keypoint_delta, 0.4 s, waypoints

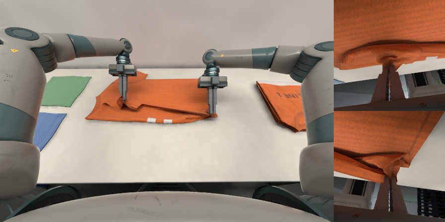R 219 427 327, 0 59 -81, 100 0 0, 4. L -226 415 407, -1 62 -78, 100 0 -1, 4. Base. Head 0 52. Camera 1287, 0 79 61, 100 0 0

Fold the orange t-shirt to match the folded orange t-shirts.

R501473462504512510495512510 L498439447498502503507501503
